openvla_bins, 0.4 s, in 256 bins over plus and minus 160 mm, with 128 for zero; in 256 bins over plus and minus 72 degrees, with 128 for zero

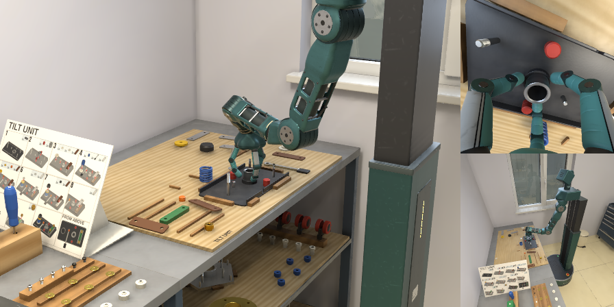R 62 65 2281, 0 94 33, -66 25 -71, 49, tips 0 -32 152, 28 16 152, -29 17 153. Base. Camera 1629, 0 -95 -33

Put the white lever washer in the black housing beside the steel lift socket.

128 109 122 128 128 128 85 128 128 128 128 128 128 128 128 128 128 128 128
